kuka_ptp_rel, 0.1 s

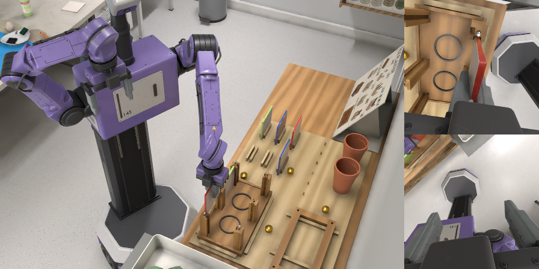R joints 170 28 50 75 41 -159 107, 374 -200 600, 0 0 -100, 0 -100 0, 94. L joints 137 -13 24 80 9 -67 -13, 536 21 196, 0 0 -100, -88 -47 0, 11. Torso joints 761. Base. Camera 1305 -550 1454, -57 40 -72, 58 81 -1

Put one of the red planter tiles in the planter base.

R: PTP_REL {A1 -0.06, A2 -0.10, A3 -0.05, A4 -0.15, A5 0.07, A6 -0.07, A7 -0.02}
L: PTP_REL {A1 -1.81, A2 -0.11, A3 -0.13, A4 -0.03, A5 -1.54, A6 1.89, A7 -0.08}
L: GRIP(0.2)
